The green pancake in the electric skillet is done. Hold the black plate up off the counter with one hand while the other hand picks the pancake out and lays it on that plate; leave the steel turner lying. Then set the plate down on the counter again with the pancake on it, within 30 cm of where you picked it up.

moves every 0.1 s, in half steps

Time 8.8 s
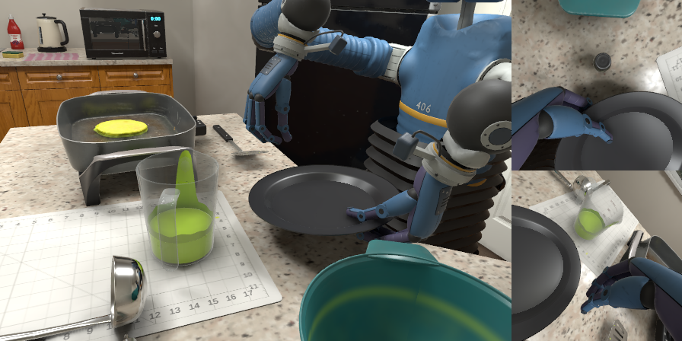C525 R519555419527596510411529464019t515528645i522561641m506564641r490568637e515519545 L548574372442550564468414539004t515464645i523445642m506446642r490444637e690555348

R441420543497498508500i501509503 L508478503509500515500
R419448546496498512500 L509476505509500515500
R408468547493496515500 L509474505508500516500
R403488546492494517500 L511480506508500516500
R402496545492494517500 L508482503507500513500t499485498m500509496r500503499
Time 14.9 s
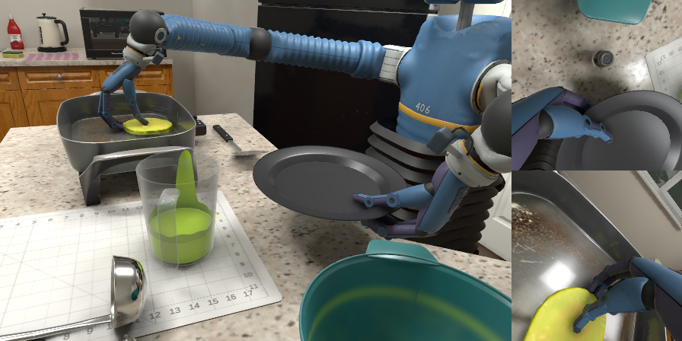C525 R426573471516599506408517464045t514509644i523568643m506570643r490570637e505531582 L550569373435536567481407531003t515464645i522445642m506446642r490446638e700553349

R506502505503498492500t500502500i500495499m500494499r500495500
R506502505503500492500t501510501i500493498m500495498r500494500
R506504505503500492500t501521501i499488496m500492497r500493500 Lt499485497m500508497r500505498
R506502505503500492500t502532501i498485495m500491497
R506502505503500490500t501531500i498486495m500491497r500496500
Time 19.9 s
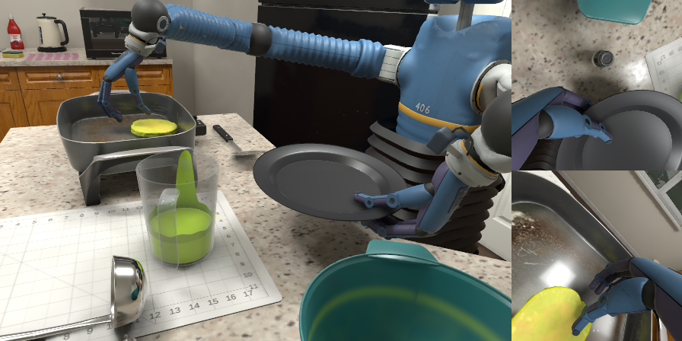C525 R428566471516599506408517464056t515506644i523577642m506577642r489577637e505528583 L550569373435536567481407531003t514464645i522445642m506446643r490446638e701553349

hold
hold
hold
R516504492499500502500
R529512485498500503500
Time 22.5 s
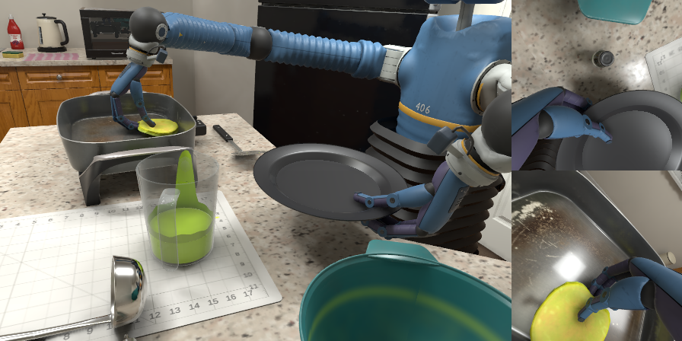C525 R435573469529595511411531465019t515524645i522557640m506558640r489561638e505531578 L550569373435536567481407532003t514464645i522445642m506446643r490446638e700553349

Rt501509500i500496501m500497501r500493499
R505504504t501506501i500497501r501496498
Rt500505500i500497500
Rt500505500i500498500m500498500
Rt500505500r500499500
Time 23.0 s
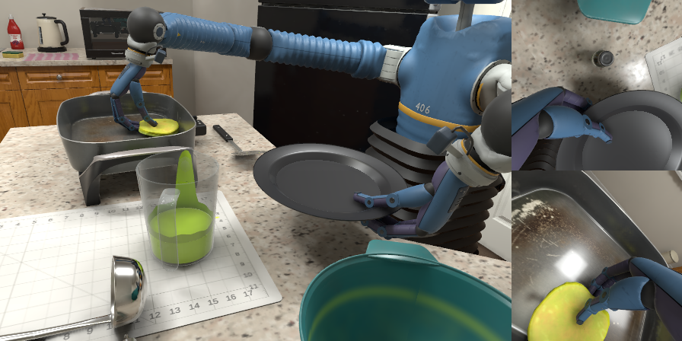C525 R435573469530595512412532465023t515520644i523558642m506558642r490558637e505531577 L550569373435536567481407532003t514464645i522445642m506446643r490446638e700553349

R505502504500500497500t500506500 Li498515494m500506497r500506497
R503502502503500492500t500515500i499493498m500496499
R503500502505500486500t501526499i498488495m500493497r500496499
R505498504507500485500t501531498i498485494m499492497r500496498
R505496504505500484500t502530498i498486495m499492497
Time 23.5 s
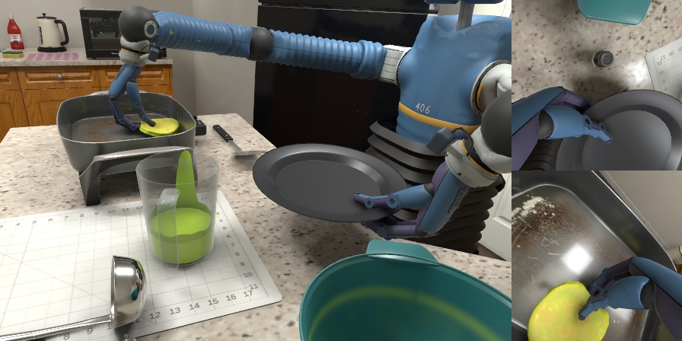C525 R435573470539591515415542467012t515527645i522554640m506554641r489557637e506530572 L550569373435536567481407531003t514464645i523445643m506446643r489447638e701553349

R503496502505498486500t502528497i498487496m500492498r500497499
R502498501505498491500t502527497i498487496m500492498
R500498503502500494500t502527497
R500498503501500496500t501527497i499486495m500491497
R500498503501500496500
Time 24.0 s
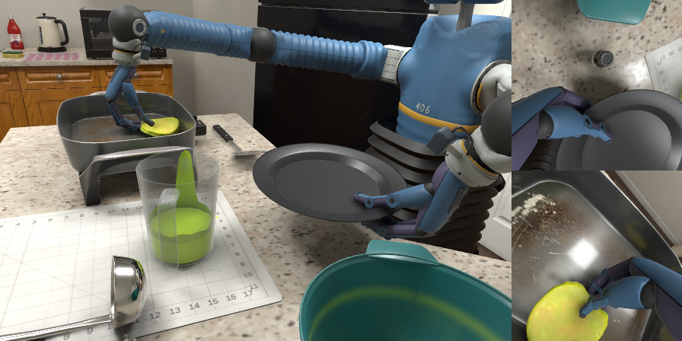C525 R435572470545588518419548468008t515529645i522553641m506553641r489555636e507530565 L550569373435536567481407531003t514464645i523445643m506446643r489447638e701553349

R502496501501500496500r500498500
R505486504t501526497m499492497
R509474505t501524497i497488496
R512458507t501523497i497489496
R517446508t501522497
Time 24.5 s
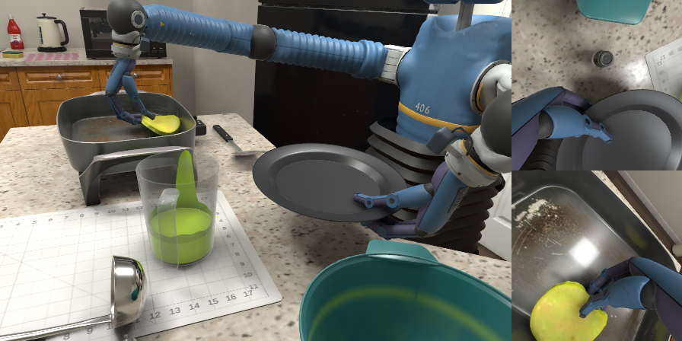C525 R437567470547587518419550468007t515530644i522552641m506552642r489554637e508528564 L550569373435536567481407531003t514464645i523445643m506446643r489446638e701553349

R517432508499500502500t501521498i498489496m500493498
R515424509499500504500t501519499
R514414508t501517499i499490497
R515410504499500502500t501515499i499491497m500494498
R516410495499500502500t501515499i499492498
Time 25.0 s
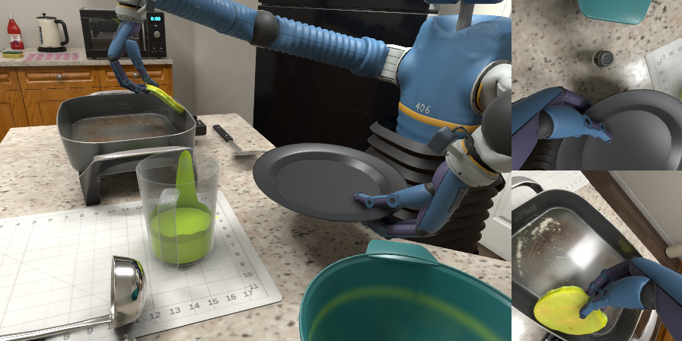C525 R440548471544588518418548468008t515529644i523551642m506552642r489553636e509518566 L550569373435536567481407531003t514464645i523445643m506446643r489447638e701553349

R520412490t501514499i499493497
R523424487t501514499
R519442489t501513499i499494497
R510466497t501512499i499495498m499496498
Rt501511500
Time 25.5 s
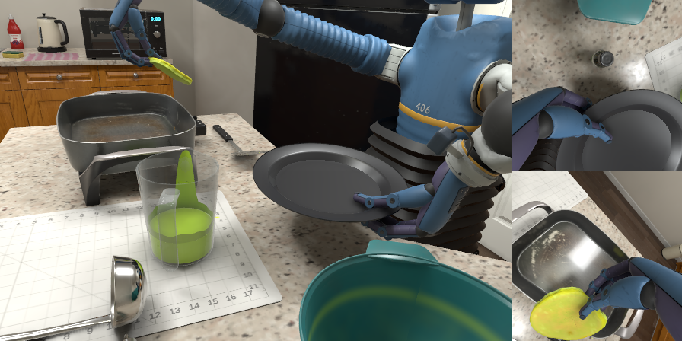C525 R444532467544588517418547468008t515528644i524551641m506551642r489553636e513509560 L550569373435536567481407531003t514464645i523445643m506446643r489447638e700553349

R502496504
Rt501510500i498495499m500496499r500501501
Rt501511500
Rt501513500i498494498
Rt501512500m500496498r500499500
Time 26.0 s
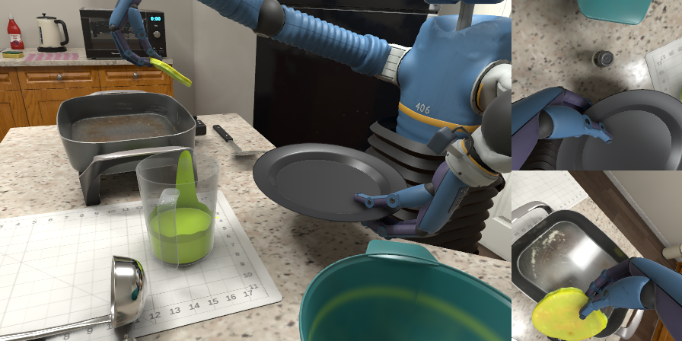C525 R444532467544588517418547468008t514528645i522552642m506551643r489554637e513509560 L550569373435536567481407531003t514464645i523445643m506446643r489447638e701553349

R504498505t501511500
hold
R504496505499500502500t501513499r500499500
Rt501515499i499493497m500495498
Rr500499500
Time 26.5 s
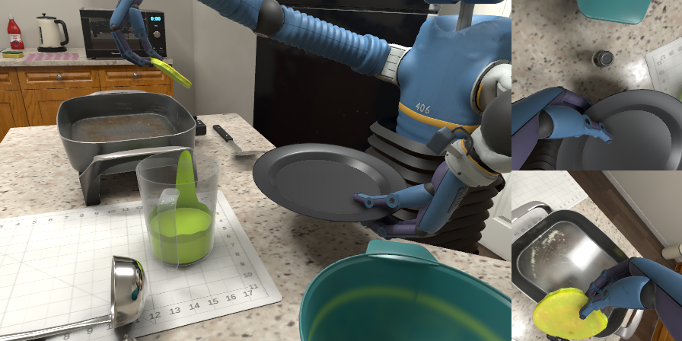C525 R444532468543588517418547467008t514528644i522551642m506551642r489553637e513509561 L550569373435536567481407531003t514464645i523445643m506446643r489447638e700553349

Rr500499500
Rt501513499i499494498m500496498
Rt501512499r500499500
R504498501t501511499i499495498
R521496489t501510500 L502494501500500503500
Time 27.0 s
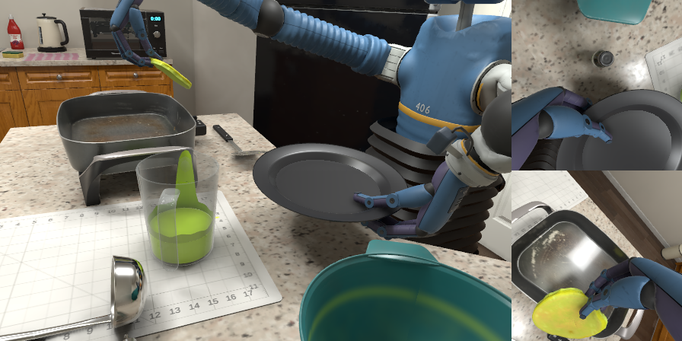C525 R444532467544588517418547467008t514528644i523551642m506551642r489552637e513509561 L550569373435536567481407532003t514464645i523445643m506446643r489447638e700553349

R543496470500498500500t501509500i500495499m500496499 L502494497496500502500
R567496453t501508500i500496499m500497499 L502492494494500501500
R582496440500498500500 L501492496494500501500
R589496435500498500500t501508500 L501494496494500501500
R589496435498496499500t500507500 L501494496496500502500
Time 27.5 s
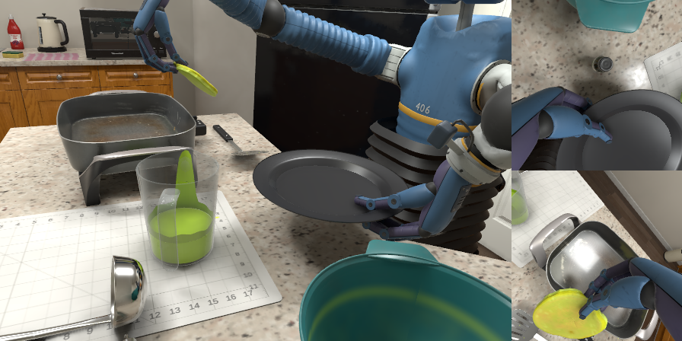C525 R461532454543589518418547466008t515528644i523551642m506551643r489551637e513509559 L550569371435540565481409537003t514464645i523445643m506446643r489447638e700553349

R589496438t500506500i499497499
R590498436 L500492503499500502500
R590496433500498500500
R589496435500496500500 L502494504502500501500
R589496435t501507500
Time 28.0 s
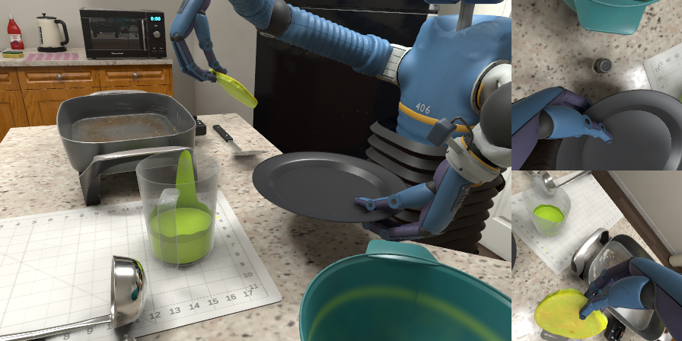C525 R484532436542589519419547464009t514527644i523551643m506551643r489551637e517508549 L550569371435541564481410539003t514464645i523445643m506446643r489447638e700553349

R589496435501498498500
R589496435500498500500
R590496436498496499500
R590496436e538480438 L500492503
R589496435498498499500e549452440
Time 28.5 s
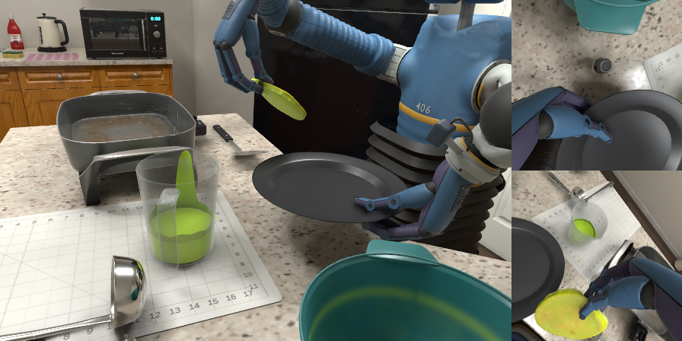C525 R510533416543588520421547462009t515527644i523552643m506551642r489551637e523505536 L549569371435541564481410538003t514464645i523445643m506446643r489446638e699553349

R589494435500498500500e555458436
R589498435500498500500
R589500435500498500500
R586500435498496499500
R578514442
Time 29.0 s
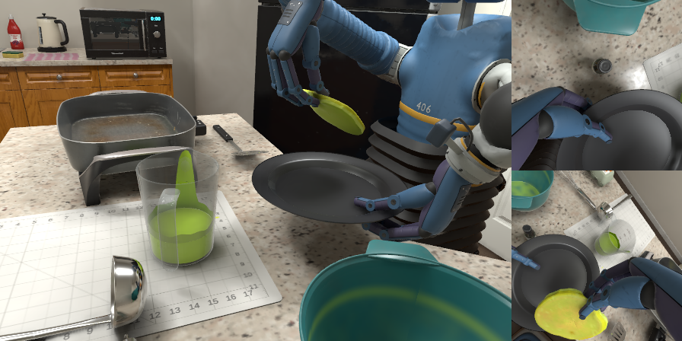C525 R533533397542588522422547459009t515527644i523552643m506551642r489551637e536499521 L549569371435541564481410538003t514464645i523445643m506446643r489447638e699552349

R564534451
R532558469
R498572486
R473570489501500498500
R464558485502500497500
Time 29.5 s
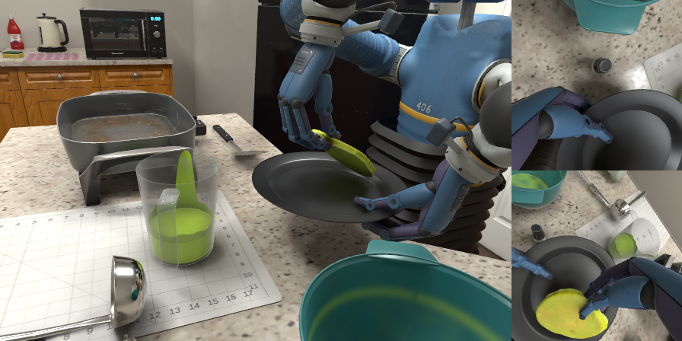C525 R535550390543587523423549460009t515527644i523552643m506551642r489551637e538507513 L549569371435541564481410538003t514464645i523445643m506446643r489447638e699552349

R465546483
R468542485500500497500
R475536490 L503494502
R478534493
R482530494
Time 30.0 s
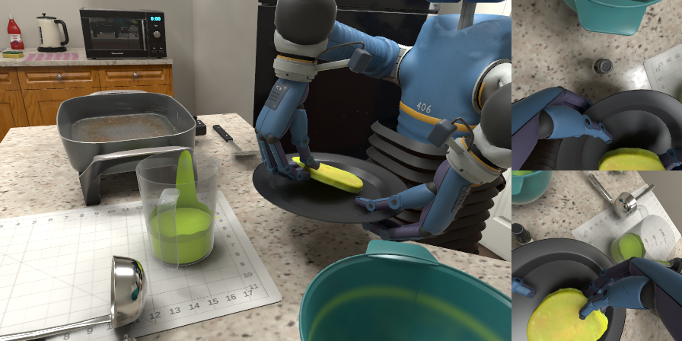C525 R528560386545586523424550460009t515527644i523552643m506551643r489551637e540515507 L550569371435541564481410538003t514464645i523445643m506446643r489446638e699552349

R485528496
R493518499
hold
Lr501505498
R502494504
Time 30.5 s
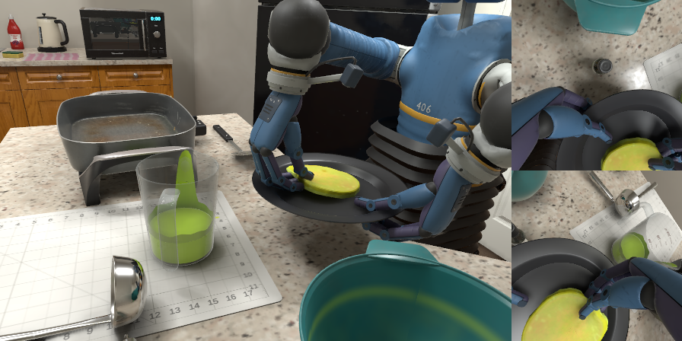C525 R526565385545587523423550460009t515527644i523552643m506551643r489552637e540518506 L550569371435541564481410539003t514464645i523445643m506446643r489446638e699552349

hold
hold
R502496504495500509500t500505500i500498498m500499499r500501500
R502494504490500520500t500498501i500506500m500507500r500508500
R502490504489500524500t500489500i500514499m500513499r500510500
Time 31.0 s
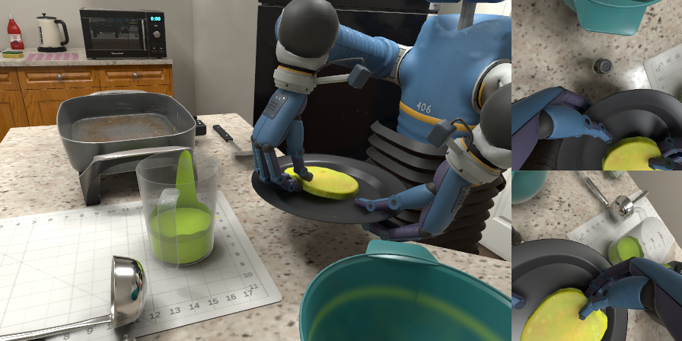C525 R525565384537591519419541458014t515526645i523555642m506555642r489556637e538516509 L550569371435541564481410538004t514464645i523444643m506446643r490446638e699552349

R502492504488500521500t500487500i500515500m500516500r500515500
R500494503489500517500i500511500
R496494502493500512500m500507500r500507500
R497494500495500509500
R497496500495500509500m499503500r500501500
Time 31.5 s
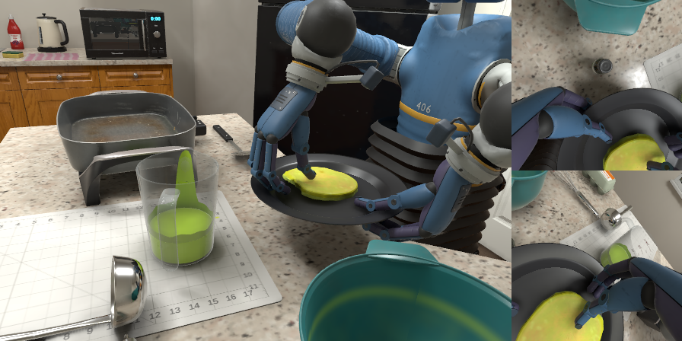C525 R524565384524596513415527455040t515514644i523569642m506569642r489569637e536512513 L550569371435541564481410538004t514464645i523444643m506446643r490446638e699552349

R497496500495500509500
R496492502495500506500
R493484499500500500500
R491472498502500494500m501500500
R492458497502500494500m501499500
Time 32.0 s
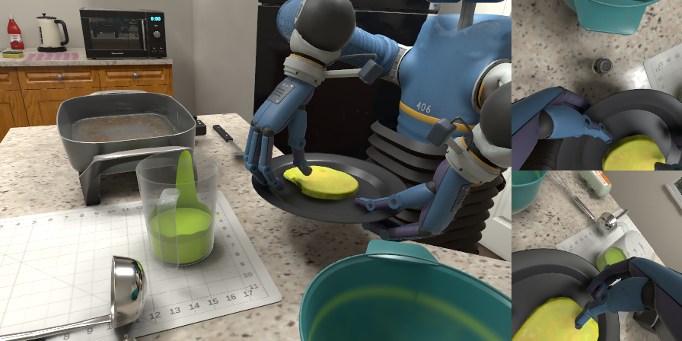C525 R522561382523596512415526455041t515514644i523569642m506571642r489570638e537511513 L550569371435541564481410538004t514464645i523444643m506446643r490446638e699552349

R494444501502500497500m500498500
R498434503501500498500
R500432503 L502492504
R500434503
R500438503
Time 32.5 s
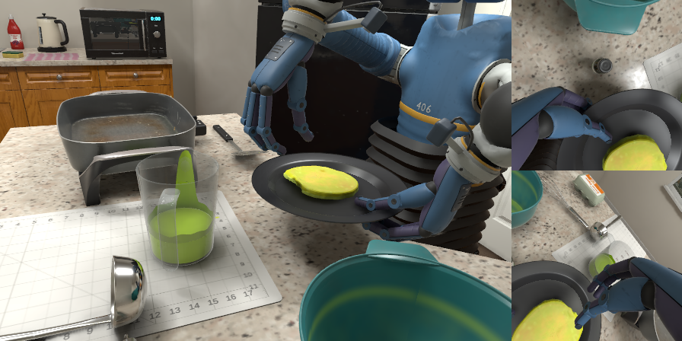C525 R521547382524596513415527455040t515514644i523569642m506569642r489570638e541504511 L550569371435541564481410538004t514464645i523444643m506446643r490446638e699552349

R502460504
R502482504
hold
hold
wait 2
R492494524 L501498506500500500500t501484497i498516493m499506498
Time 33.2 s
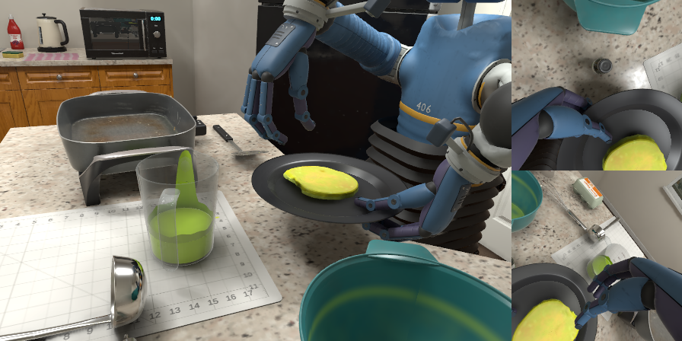C525 R521542382524596513415528455040t515514644i523569642m506569642r489570638e543502510 L550569371435541564481410538004t514464645i523444643m506446643r490446638e699552349

R480492548499502502500 L498502506497500498500
R464488573 L495506509495500496500
R457486588499502502500 L494506511495500496500
R454486596499504502500 L497508510494500495500
R456488595500504503500 L498508509494500495500
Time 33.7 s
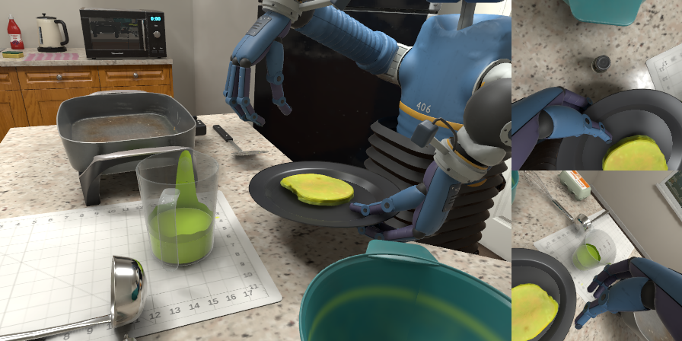C525 R512541398523597511414526456040t515514644i523569642m506569642r489570638e530499529 L549572372437547562477413543003t515464645i523444643m505446643r490446638e696554349

R455488594500504503500 L497510508494500495500
R455488594498502503500 L497510508495500496500
R451486596498502503500 L495510509495500496500
R452486597499504502500 L497510508495500496500
R454486596499504502500 L498508506497500498500
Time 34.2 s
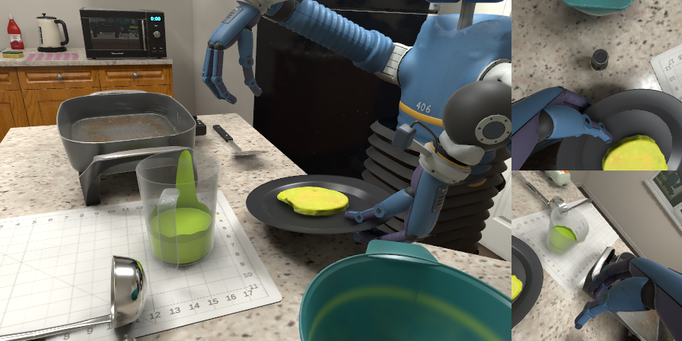C525 R500538422520598509412522459040t515514644i523569642m506569642r489570638e519497554 L547577374440555559472417549003t515464645i523444643m505446643r490446638e692555348

R454486596500502503500 L502508504
R455486594500502503500 L502506504
R457486591500504503500 L502504501502500501500
R463490577e490500558 L502502501
R473492558499502502500 L502502501
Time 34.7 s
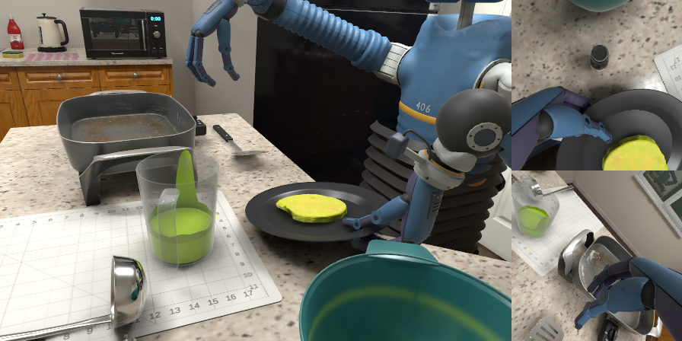C525 R486536448518598508410520462040t515514644i523569642m506569642r489570638e514497576 L547580374441557558471418550003t515464645i523444643m505446643r490446638e692556349

R487494530
hold
hold
L503494502
R501496506
